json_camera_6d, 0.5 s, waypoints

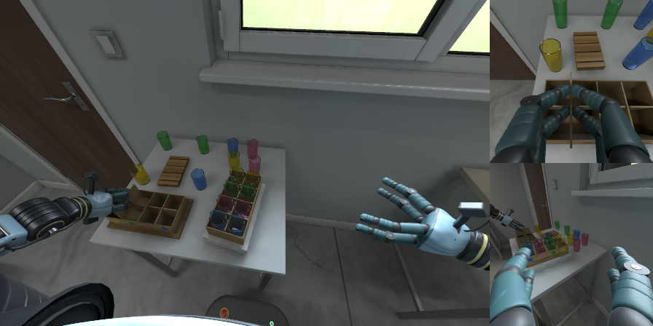R 297 94 402, -69 -37 62, 71 -52 48, 112, tips 19 -66 131, 19 66 131, -19 66 131, -19 -66 131. L -401 111 590, 11 -2 99, 99 11 -11, 0, tips 19 6 130, 19 -8 130, -19 -8 131, -19 7 131. Base. Camera 628, 0 -66 -75
{"right": {"position": [0.297, 0.094, 0.402], "rotation": [-0.145, -0.772, -0.619, 0.710, -0.517, 0.478], "gripper": 0.112, "thumb": [0.019, -0.066, 0.131], "index": [0.019, 0.066, 0.131], "middle": [-0.019, 0.066, 0.131], "ring": [-0.019, -0.066, 0.131]}, "left": {"position": [-0.401, 0.111, 0.590], "rotation": [0.105, -0.994, -0.036, 0.989, 0.108, -0.105], "gripper": 0.000, "thumb": [0.019, 0.006, 0.130], "index": [0.019, -0.008, 0.130], "middle": [-0.019, -0.008, 0.131], "ring": [-0.019, 0.007, 0.131]}, "base": [0.000, 0.000, 0.000]}

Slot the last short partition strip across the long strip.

{"right": {"position": [0.296, 0.093, 0.403], "rotation": [-0.145, -0.771, -0.620, 0.710, -0.517, 0.478], "gripper": 0.112, "thumb": [0.019, -0.066, 0.131], "index": [0.019, 0.066, 0.131], "middle": [-0.019, 0.066, 0.131], "ring": [-0.019, -0.066, 0.131]}, "left": {"position": [-0.401, 0.139, 0.623], "rotation": [0.105, -0.994, -0.034, 0.989, 0.108, -0.105], "gripper": 0.000, "thumb": [0.019, 0.003, 0.129], "index": [0.019, -0.004, 0.129], "middle": [-0.019, -0.004, 0.129], "ring": [-0.019, 0.003, 0.129]}, "base": [0.000, 0.000, 0.000]}
